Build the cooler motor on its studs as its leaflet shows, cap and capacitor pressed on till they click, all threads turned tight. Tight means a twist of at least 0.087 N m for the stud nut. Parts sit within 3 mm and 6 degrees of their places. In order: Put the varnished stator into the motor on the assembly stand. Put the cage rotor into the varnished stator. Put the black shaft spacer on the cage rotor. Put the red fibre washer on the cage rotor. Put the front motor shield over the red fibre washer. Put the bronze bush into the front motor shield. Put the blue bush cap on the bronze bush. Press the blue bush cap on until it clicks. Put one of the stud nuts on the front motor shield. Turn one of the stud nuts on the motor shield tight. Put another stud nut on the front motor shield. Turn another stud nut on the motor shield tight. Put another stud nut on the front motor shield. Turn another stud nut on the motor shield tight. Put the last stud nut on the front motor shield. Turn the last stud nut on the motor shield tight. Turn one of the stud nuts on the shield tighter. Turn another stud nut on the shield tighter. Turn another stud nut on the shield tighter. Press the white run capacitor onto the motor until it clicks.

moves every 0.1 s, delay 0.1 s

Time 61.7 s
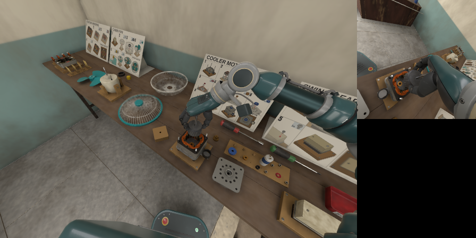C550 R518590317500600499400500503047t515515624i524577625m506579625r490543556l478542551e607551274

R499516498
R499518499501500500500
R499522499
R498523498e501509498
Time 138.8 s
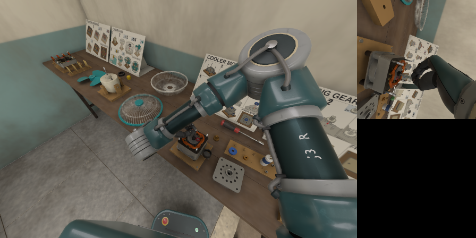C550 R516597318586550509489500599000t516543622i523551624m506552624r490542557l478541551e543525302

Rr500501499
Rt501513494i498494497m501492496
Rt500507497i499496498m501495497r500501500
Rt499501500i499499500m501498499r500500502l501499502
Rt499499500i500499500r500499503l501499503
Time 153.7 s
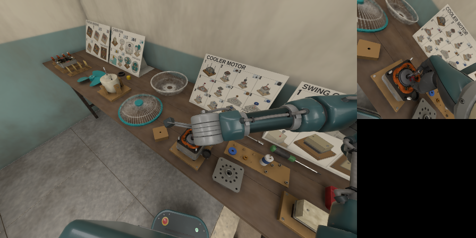C550 R521606317500600500523500597008t515530624i515564626m507543575r490540566l479539560e595539285

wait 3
R500502499
R500505499
R499506499
R499506500
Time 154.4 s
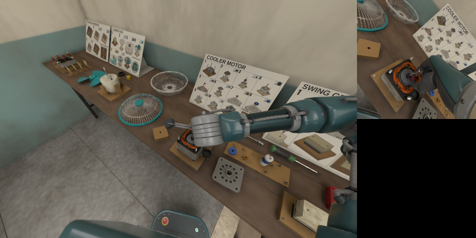C550 R521607317500600500523500597008t515530624i515564626m507543575r490540566l479539560e595539285

R499505499
R499504499
R499504499
hold
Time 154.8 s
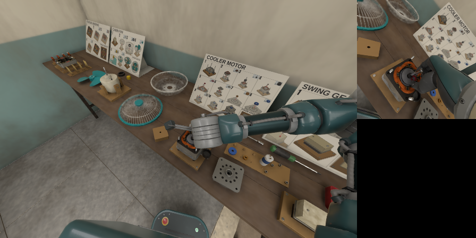C550 R521609318500600501524500597008t515531624i515563625m507543575r490540566l479539560e595541286

R499504498
hold
hold
Rt500499500
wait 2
Rt500504500i500496500
hold
Ri500495500
Rt500504500i501494500
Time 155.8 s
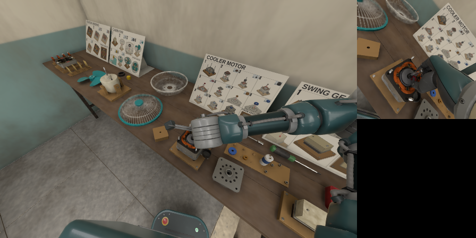C550 R521609318500600501524499597005t515533624i515562626m507543574r490540566l479539560e595541286

Rt500504500i501494500
R498505497i501493499
Rt500504500i501492499
Rt500504500i501492499
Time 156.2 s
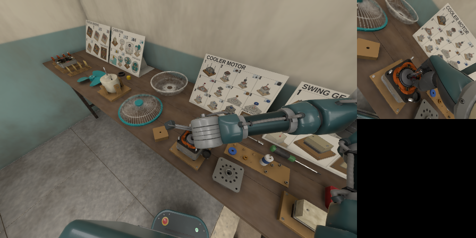C550 R521609318500600502524498597000t515537624i516558626m507543574r490540566l479539560e595541286

Rt500501500
Rt500503498i501494497m500500499r500501499l500500499
Rt501506497i502492496m500500497r500500497l500500497
Rt501506498i501493497
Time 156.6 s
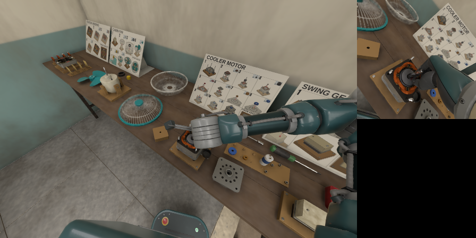C550 R521609318500600501524499597000t515538624i516554626m507543574r490540566l479539560e595541286

Rm500500497r500500497l501500497
Rm500500497r500500497l501501498
hold
Rm500500497r500500497l500500498
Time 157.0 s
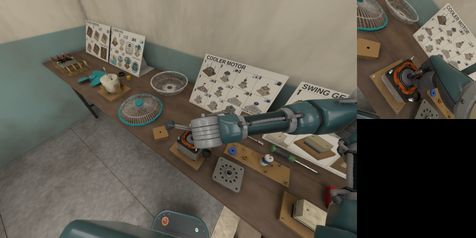C550 R521609318500600501524499597000t515538624i516554626m507544571r490540563l479540557e595541286

hold
Rm500500497r500501497l500500498
hold
hold
Rm500501498r499501499l500501499
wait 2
R499501497
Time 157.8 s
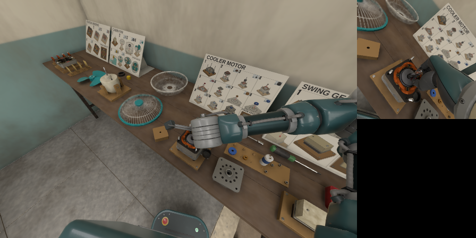C550 R521609318500600501524499597000t515538624i516554626m507545565r490541558l478541553e595541286

R499496497e501494498
R499482498e501485496
R499468499
R499467499
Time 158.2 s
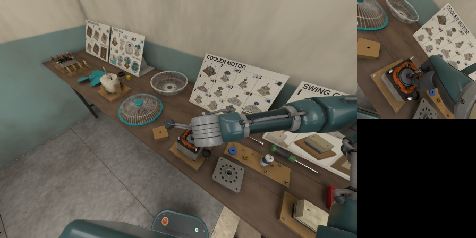C550 R521606317500600500523500597000t515537624i516554626m507545564r490541558l478541553e595538285

R499474499
R499483500
R499490500
hold
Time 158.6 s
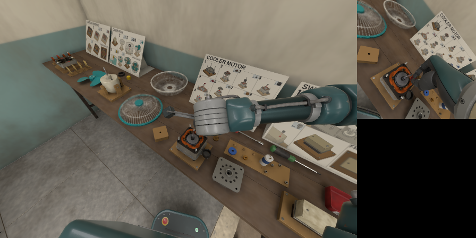C550 R521595317500600500523500597000t515537624i516554626m507545564r490541558l478541553e596532283

hold
hold
Rt501505498i501496498r500501499
Rt500494502i500509502m500496509r500501500
Rt500478503i500529503m498506538r500500502l501499501
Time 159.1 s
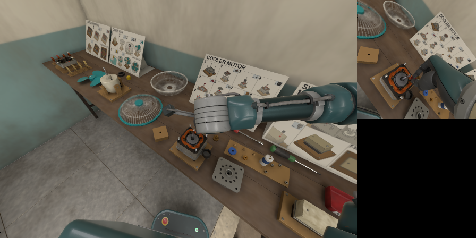C550 R521594317500600500524500597000t515537624i516554625m507545564r490541558l478541553e596531283

Rt500461501i503542501m497539557l501498503
Rt501460498i505535499m499562548r500500505l500500503
Rt501471496i506523497m500555522r500499504l500499504
Ri505513497m503528503r500500502l500500503
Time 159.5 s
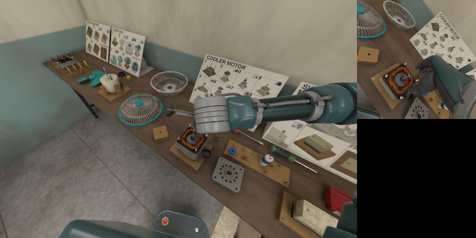C550 R521594317500600500524500597050t515510627i518587628m504562616r490541560l479540555e596531283

Rt500494498i503507498m502510499r500500502
Rr500500502l500500502
hold
Rr500500502
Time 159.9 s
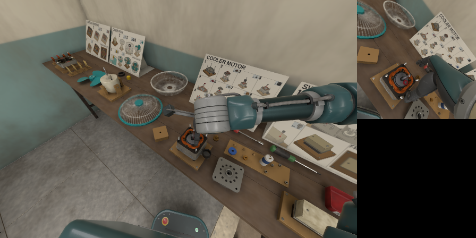C550 R521594317500600500524500597096t516488623i524605624m506606626r490541564l478540558e596531283

Rr500499501l501499501
Rr500499501
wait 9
R497499499499499497500t500511502i500494501m500495500
R496499500499498493500t500517502i500489501m500489500
R495500500498497490500t499516501i500488501m500488500
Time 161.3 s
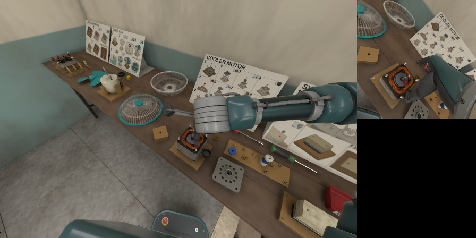C550 R521594317501600500523500597096t516490623i524604625m507605625r490540566l479539560e595531283

R494501500498497489500t499511500i500489500m500488500
R494501500498496488500t500510500i500489500m500488500
R494501500498496487500t500513500i500490500m500488500e478490512
R495501500498496487500t500513500i500489500m500488500e478489510
